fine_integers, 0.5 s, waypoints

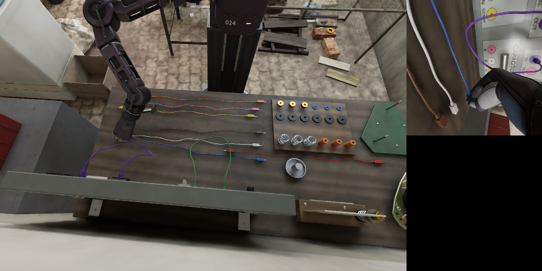R 513 -427 46, 4 -66 -75, 100 6 0, 1, tips 13 30 105, 13 50 106, 5 37 57, -8 34 51, -17 33 46. Base. Camera 750 -63 739, -36 -6 -93, -9 100 -3
51275,-42716,4636,17347,18475,-6560,106,1257,2953,10467,1337,4955,10585,546,3684,5689,-801,3383,5115,-1741,3314,4643,0,0,0

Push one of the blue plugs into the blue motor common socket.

50930,-42730,4836,17359,18469,-6609,0,1353,3656,10268,1433,4251,10400,544,3728,5649,-811,3392,5082,-1724,3361,4620,15,-2,5
